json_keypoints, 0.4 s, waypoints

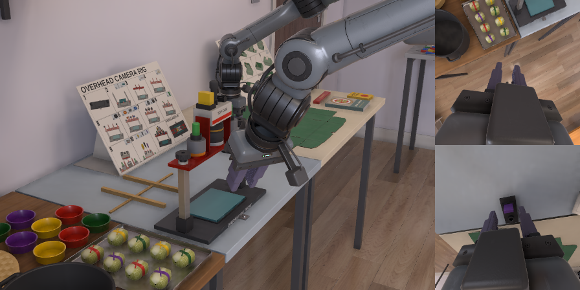R 527 -446 854, 0 1 -100, 94 -34 0, 48. L 376 422 1076, 33 -46 -83, -81 -58 0, 25. Base. Camera 266 1311 1480, 16 -92 -35, -99 -17 0
{"right": {"points": [527.3, -446.6, 973.6, 495.0, -434.2, 853.7, 559.1, -457.1, 853.4]}, "left": {"points": [336.7, 477.0, 1175.1, 357.4, 409.0, 1075.7, 394.4, 435.5, 1075.8]}, "base": [0.0, 0.0, 0.000]}

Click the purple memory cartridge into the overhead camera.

{"right": {"points": [527.9, -450.4, 934.5, 496.1, -438.9, 814.4, 560.3, -461.7, 814.5]}, "base": [0.2, -0.3, 0.000]}
